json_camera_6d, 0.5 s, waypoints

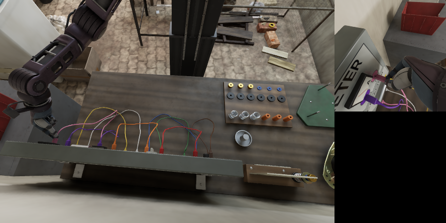R -390 83 538, 38 81 44, -85 12 52, 0, tips 11 33 104, 14 44 106, 6 36 55, -8 34 50, -17 33 45. Base. Camera 739, -3 -36 -93
{"arm": {"position": [-0.390, 0.083, 0.538], "rotation": [-0.369, 0.569, -0.735, -0.848, 0.117, 0.517], "gripper": 0.000, "thumb": [0.011, 0.033, 0.104], "index": [0.014, 0.044, 0.106], "middle": [0.006, 0.036, 0.055], "ring": [-0.008, 0.034, 0.050], "little": [-0.017, 0.033, 0.045]}, "base": [0.000, 0.000, 0.000]}

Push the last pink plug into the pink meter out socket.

{"arm": {"position": [-0.389, 0.081, 0.539], "rotation": [-0.368, 0.563, -0.740, -0.847, 0.126, 0.517], "gripper": 0.000, "thumb": [0.013, 0.035, 0.103], "index": [0.015, 0.041, 0.104], "middle": [0.006, 0.037, 0.057], "ring": [-0.008, 0.034, 0.050], "little": [-0.018, 0.034, 0.046]}, "base": [0.000, 0.000, 0.002]}
